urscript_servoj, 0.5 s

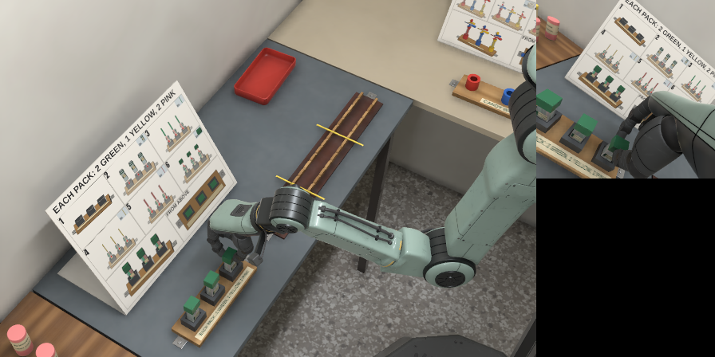R joints -23 7 114 -19 -87 27, 574 153 89, 3 -1 -100, 99 -15 3, 5, tips 22 39 148, 30 71 150, 8 54 76, -13 51 67. Torso joints 676. Base. Camera 131 928 1449, 26 -57 -78, -90 -43 1
servoj([-0.4028, 0.1170, 1.9918, -0.3385, -1.5180, 0.4710])
rq_move(244)
set_thumb([0.022, 0.039, 0.148])
set_index([0.030, 0.071, 0.150])
set_middle([0.008, 0.054, 0.076])
set_ring([-0.013, 0.051, 0.067])
set_torso([0.676])
set_base([0.000, 0.000, 0.0000])

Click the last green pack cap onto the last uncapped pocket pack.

servoj([-0.4069, 0.1271, 2.0077, -0.3333, -1.5511, 0.4536])
rq_move(255)
set_thumb([0.023, 0.065, 0.139])
set_index([0.026, 0.046, 0.139])
set_middle([0.008, 0.054, 0.077])
set_ring([-0.013, 0.051, 0.068])
set_torso([0.675])
